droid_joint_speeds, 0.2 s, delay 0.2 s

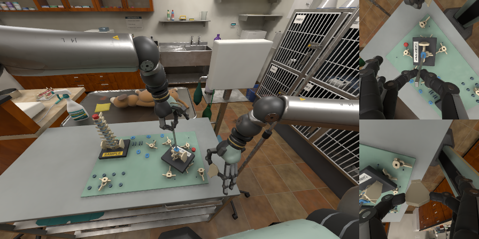R joints 118 69 -120 137 -62 22 -37, 337 -201 145, -17 40 -90, -95 -30 4, 40, tips 0 -33 130, 23 78 145, 0 25 131, -23 83 143. L joints 122 11 -107 94 -63 34 128, 505 -53 264, -4 -21 -98, -63 76 -14, 0, tips 0 9 144, 23 -77 145, 0 -7 146, -23 -78 145. Torso joints 782. Base. Camera 139 -17 636, 73 -13 -67, -18 -98 0

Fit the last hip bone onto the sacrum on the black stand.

[0.00, 0.00, 0.00, -0.01, 0.00, 0.01, -0.01, 0.80, 0.000, 0.000, 0.000, 0.000, 0.000, 0.000, 0.000, 0.000, 0.000, 0.000, 0.000, 0.000, 0.00, -0.01, -0.01, -0.02, 0.00, 0.01, -0.01, 0.61, 0.000, 0.271, 0.053, 0.000, 0.011, 0.005, 0.000, -0.316, 0.091, 0.000, 0.011, 0.005, -0.001, 0.000, 0.000, 0.00]
